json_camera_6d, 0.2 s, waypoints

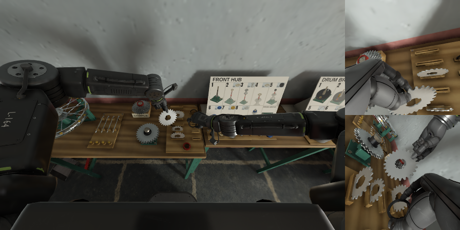R 108 48 613, -15 31 94, -82 -57 6, 24, tips 13 14 104, 12 65 105, 6 37 56, -8 34 50, -18 34 45. L -32 -24 599, 37 73 58, 40 44 -81, 0, tips 12 -33 104, 20 -43 105, 5 -44 105, -9 -35 47, -18 -35 43. Base. Head 0 52. Camera 1475, 0 -61 -79
{"right": {"position": [0.108, 0.048, 0.613], "rotation": [-0.551, 0.762, -0.340, -0.821, -0.568, 0.058], "gripper": 0.024, "thumb": [0.013, 0.014, 0.104], "index": [0.012, 0.065, 0.105], "middle": [0.006, 0.037, 0.056], "ring": [-0.008, 0.034, 0.050], "little": [-0.018, 0.034, 0.045]}, "left": {"position": [-0.032, -0.024, 0.599], "rotation": [0.839, -0.530, 0.124, 0.395, 0.438, -0.807], "gripper": 0.000, "thumb": [0.012, -0.033, 0.104], "index": [0.020, -0.043, 0.105], "middle": [0.005, -0.044, 0.105], "ring": [-0.009, -0.035, 0.047], "little": [-0.018, -0.035, 0.043]}, "base": [0.000, 0.000, 0.000], "head": [0.002, 0.906]}

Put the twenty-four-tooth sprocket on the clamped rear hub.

{"right": {"position": [0.090, 0.058, 0.594], "rotation": [-0.693, 0.544, -0.473, -0.668, -0.730, 0.140], "gripper": 0.009, "thumb": [0.013, 0.020, 0.104], "index": [0.013, 0.059, 0.104], "middle": [0.006, 0.037, 0.055], "ring": [-0.008, 0.035, 0.050], "little": [-0.018, 0.034, 0.045]}, "left": {"position": [-0.059, -0.025, 0.590], "rotation": [0.676, -0.718, 0.164, 0.458, 0.235, -0.857], "gripper": 0.000, "thumb": [0.015, -0.047, 0.098], "index": [0.018, -0.037, 0.102], "middle": [0.004, -0.039, 0.102], "ring": [-0.009, -0.035, 0.047], "little": [-0.018, -0.034, 0.044]}, "base": [0.000, 0.000, 0.000], "head": [0.002, 0.906]}
